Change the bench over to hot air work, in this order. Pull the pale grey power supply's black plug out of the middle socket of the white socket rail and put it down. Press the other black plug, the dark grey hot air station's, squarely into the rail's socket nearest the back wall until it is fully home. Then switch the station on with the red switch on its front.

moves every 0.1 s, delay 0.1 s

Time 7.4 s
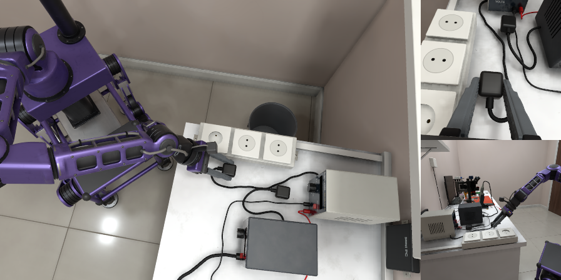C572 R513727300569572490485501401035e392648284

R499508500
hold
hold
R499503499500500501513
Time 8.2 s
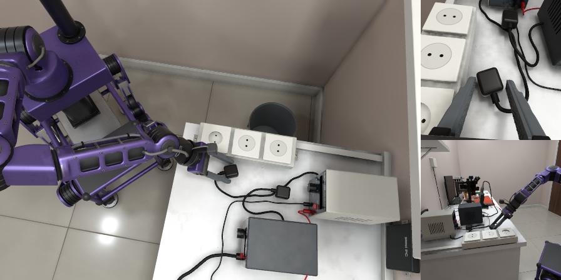C572 R513725300569572490485500401048e392646284

R518472486509502494500
R523483482512502491500e499514495
R525496481513503490491
R526504481514503490500e509521495
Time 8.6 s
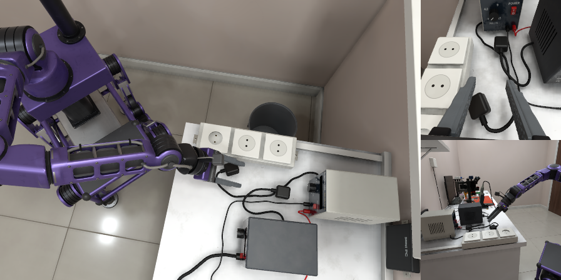C572 R521717294575566497483516403048e391646284

R527506484514502490489e513520497
R527510486513502490500e513528496
R526514490511503492500e515532497
R521514495507502494500e514527499
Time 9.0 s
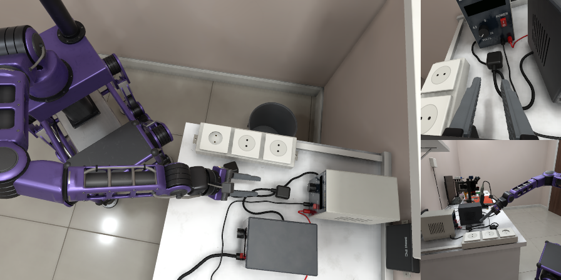C572 R533721287584554506483537409031e396657282

R515512498504501497500e510521500
R508507499e507509501
hold
hold
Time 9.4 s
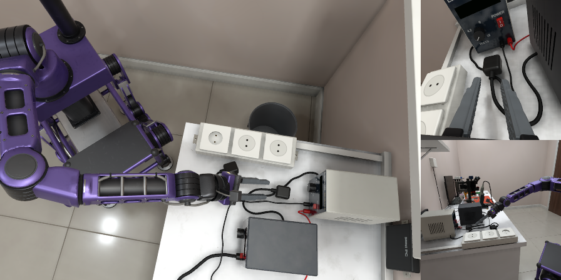C572 R539725286586551508483543411031e400666282

hold
R506504500500500500497e506501502
R512507500500500500494e512503504
R513508501e513506504
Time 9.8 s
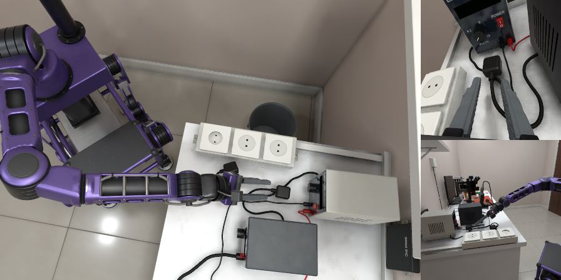C572 R541726286586550508483543411026e402666282

R510507500e511507503
R508506500
R506504500
R503502500
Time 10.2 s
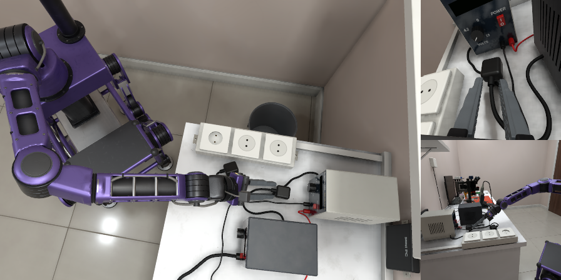C572 R545728287586550508483543411025e407670284

hold
R500500500500500501475
hold
R500500500500500500500
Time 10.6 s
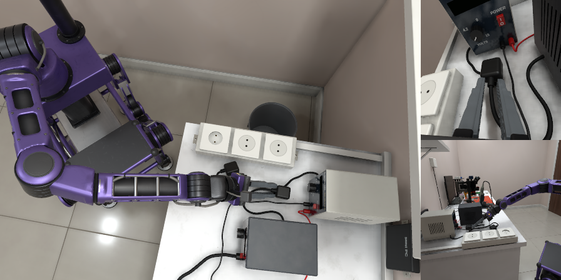C572 R545729286586551508482543411010e407670284

hold
hold
hold
R500500501e501496501
Re503492502
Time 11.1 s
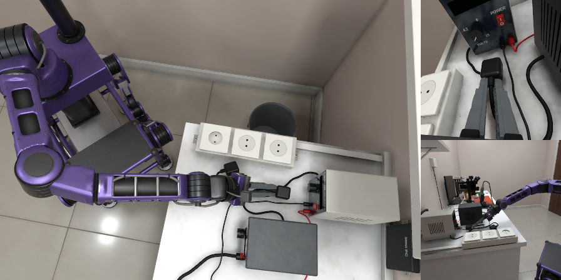C572 R545729286586551508483543411009e407670284

Re502491502
R500495501e502489502
R500483500e499484502
R499472503
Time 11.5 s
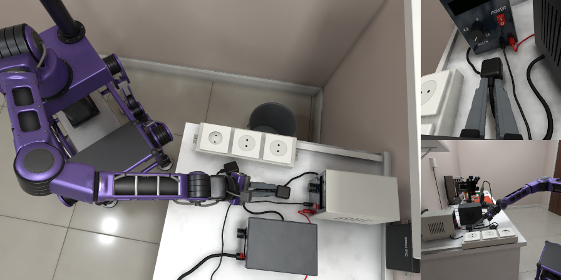C572 R545728287586551508482543411009e408666285

R496467510500499499500
R494471517500499498500
R494483518499499498500
R494494517
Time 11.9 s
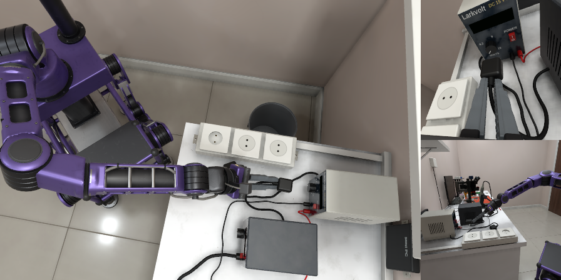C572 R544716290586550508484543411009e406654286

R494498517500499499500
R494497517e503479509
R493498517500499499500
R491499518500499499500
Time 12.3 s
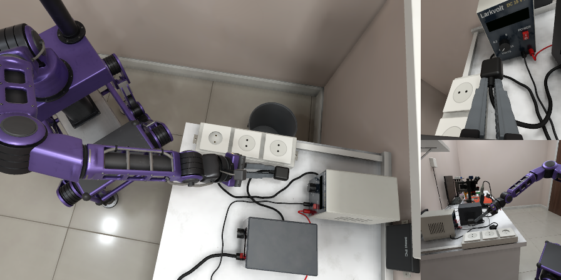C572 R541714298587548509485542411009e408641292

R494499513
hold
hold
hold
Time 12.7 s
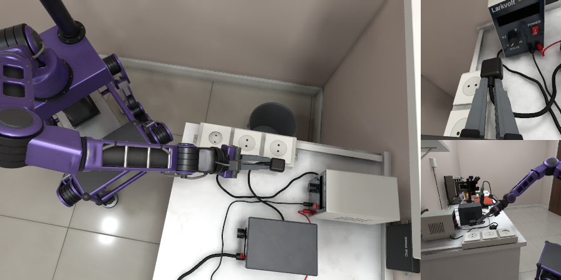C572 R539714302587548509486542410009e408638293

R501498500499496506500
R501496499499492511500
R500495500498493511500
R500496505498496509500e503505499
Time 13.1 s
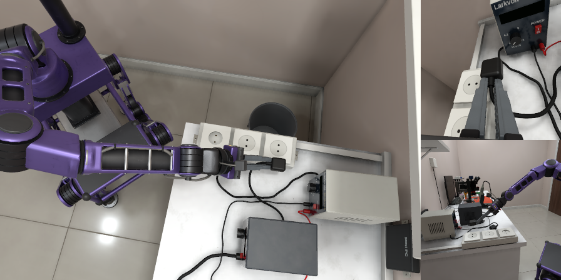C572 R539713302582555514489540409009e407642291

R503497512498501506500e506501502
R504499515499506504500e505503501
R505500520499507501500e504508499
R506502521499507497500e504514496
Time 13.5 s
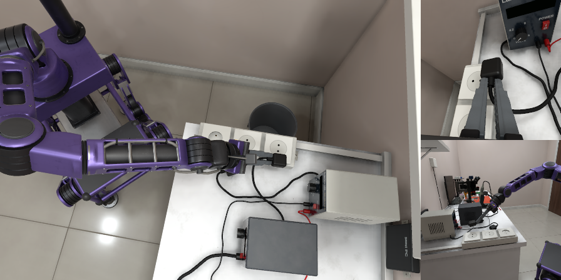C572 R540712308576564512483537408009e409645291

R507503521500505494500e502516495
R506504520500503491500e501519494
R504507518501501489500e496535488
R502508514501499488500e490547484
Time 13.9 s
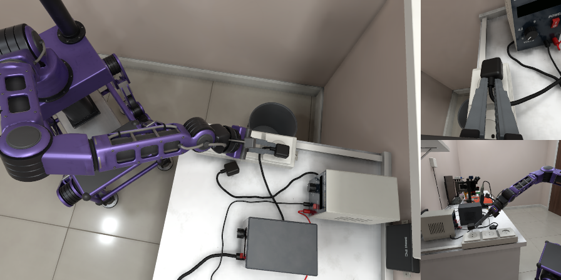C572 R543714314581558506481537409009e410651289

R501505510501499491500e493539489
R500501507501500495500e495518495
Re499505499
R498500506501499500500
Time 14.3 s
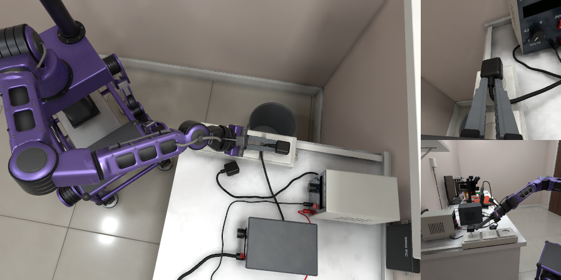C572 R544716317588547506485539409009e408665285

hold
hold
R498500508
R497500511501498500500e501496501
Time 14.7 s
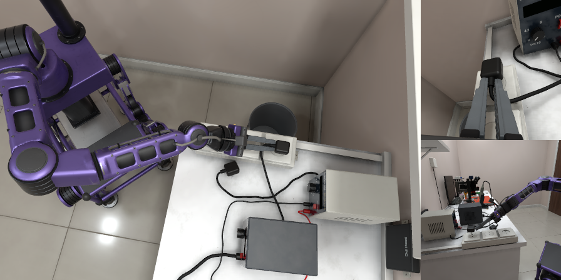C572 R544717317588547506485540409009e407665285

R497500512501497500500e500493501
R497500513501497500500e502492502
R498500513
R498499511
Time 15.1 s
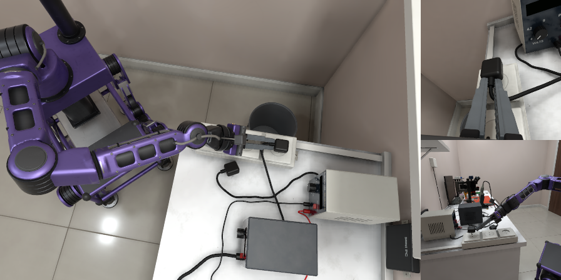C572 R543717318588547508487540409010e408663285

hold
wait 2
R499500508
R499502508
R498503507
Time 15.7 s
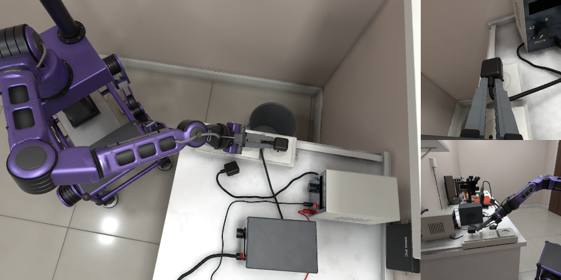C572 R543717319588547508487540409009e408663285

R498502507
R498502507
R499503507
R499503507
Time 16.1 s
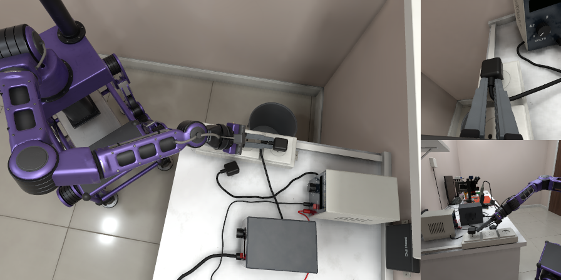C572 R543718320588547508487540409009e408664285

R499503507
R499504507
R499505507
R499504507
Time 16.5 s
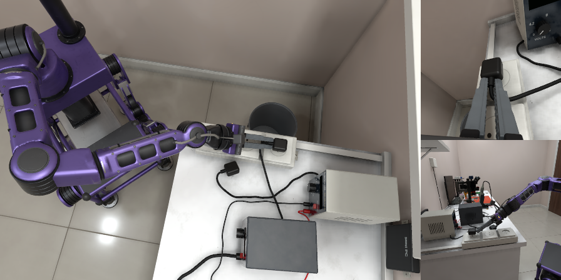C572 R543719320588547508487540409009e408665285

R499505507
R500500500500500500500
hold
hold
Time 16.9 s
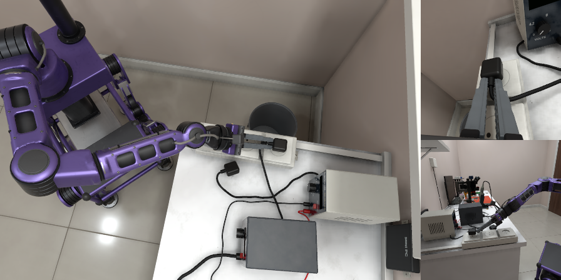C572 R543719319588546508488540409009e407667284

hold
hold
hold
R499502503
R499503503500500501500
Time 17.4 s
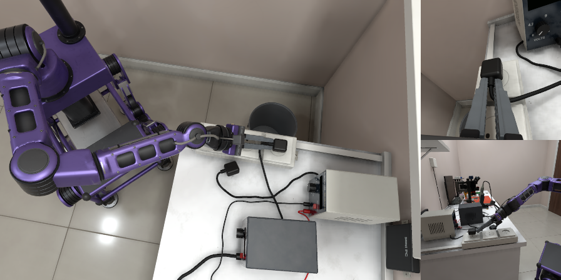C572 R543719319588546507487539409009e407666284

R499505504
R498506504
R498507504501499502500
R498508505
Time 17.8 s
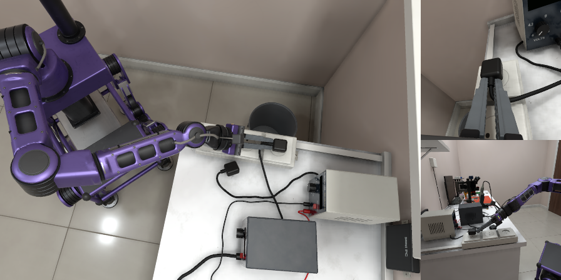C572 R543720319589546507487539409009e407667284

R498508505
hold
hold
R499509505
R499511505
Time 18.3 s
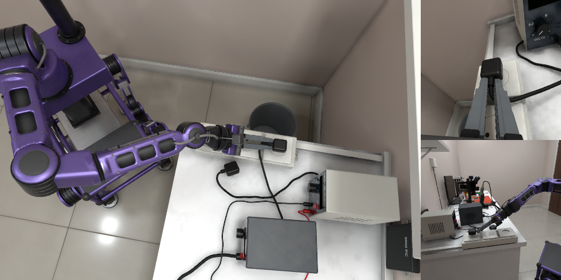C572 R542720319589546507488539409009e407668284

R500512505
R501514505
R502514505502500504500
R502515505
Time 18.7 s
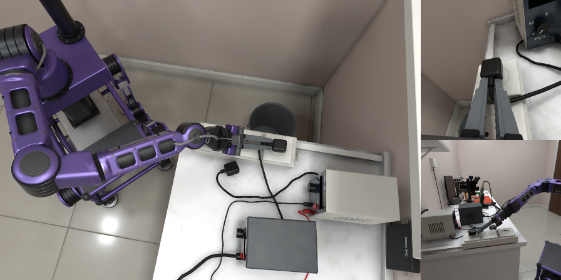C572 R542721319589545508488539409009e407668284

hold
hold
R503516505
R503518505
R503519505501500505500
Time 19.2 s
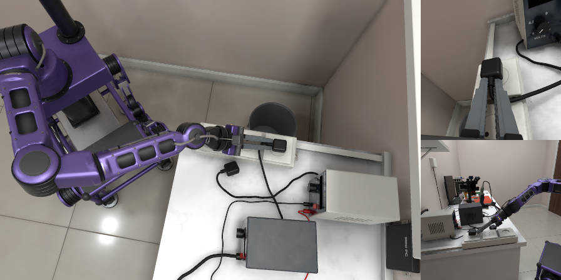C572 R542721319589545508488539409009e407669284

R504521505
R504522505502500506500
R504523504
R505525504
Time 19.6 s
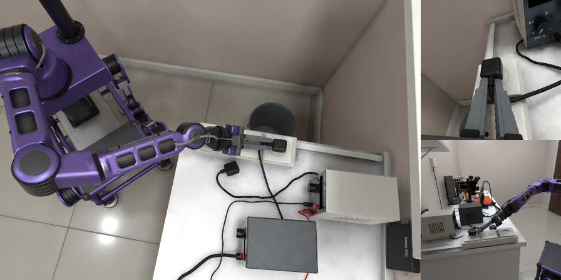C572 R542721319589546508488539409009e408668284

R505526504
hold
R505526504501500507500
hold
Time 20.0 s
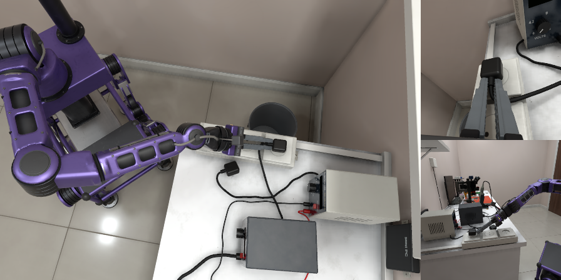C572 R542721319589545508488540409009e408669284

hold
R504520504501500505500
R502514504501500503500
R501508503501500502500
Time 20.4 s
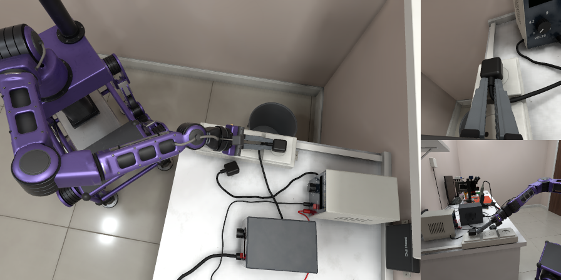C572 R542721319589546508488539409009e407668284

R500503503500500501500
R500501503
R500500503500500500517
hold
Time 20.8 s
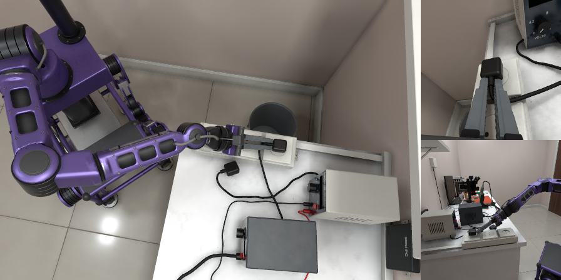C572 R543721319588546508488539409009e407668284

hold
R499502500
R498500500
R497494498
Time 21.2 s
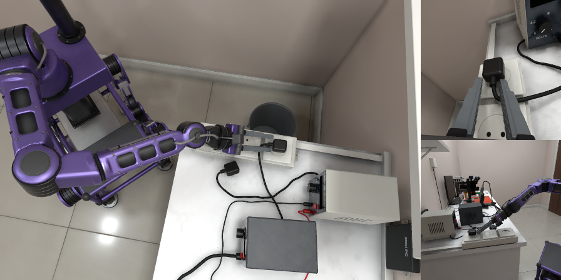C572 R542720320589546508488539409026e407668284

R495488495499499500500
R496486495494495499500
R498487497489491497500
R502490498487489496500
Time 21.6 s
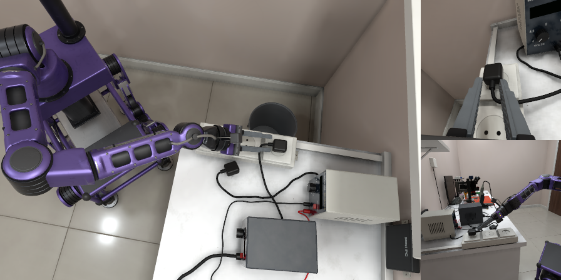C572 R541716318589545510493534406026e405663284

R505493498486489496487
R507497499486489496500
R508499499486489496476
R509502498487490496500
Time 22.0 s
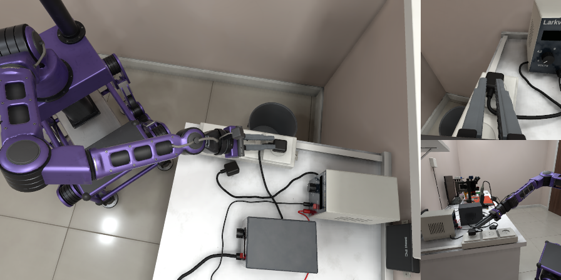C572 R543713318590542516511514402006e406657286

R510502499489491497500e507504502
R506502500494494498500e505504501
R502500500498498499500
hold
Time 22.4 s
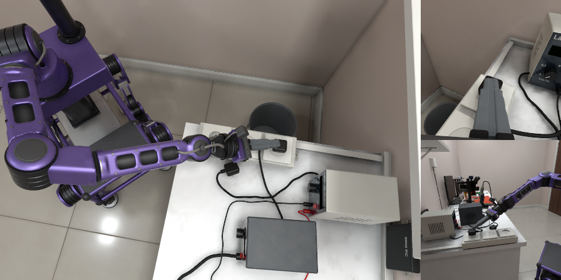C572 R546714317589540520522500402000e409658287

hold
R500502500500500499500
R501504499
R501506499501500499500
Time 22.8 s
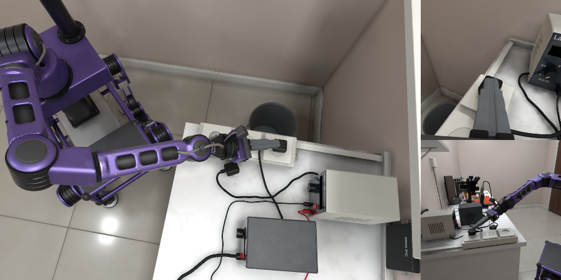C572 R546714317590539520522500402000e409659286

R500506500
R500508500e500512498
R501511500e499512498
R501514500
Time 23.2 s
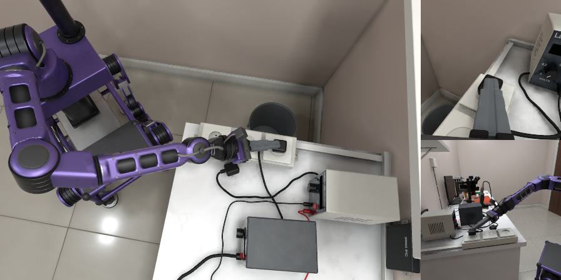C572 R547715317590537521522500403000e408663285

R501517500
R501519500
R501522500
R501524501
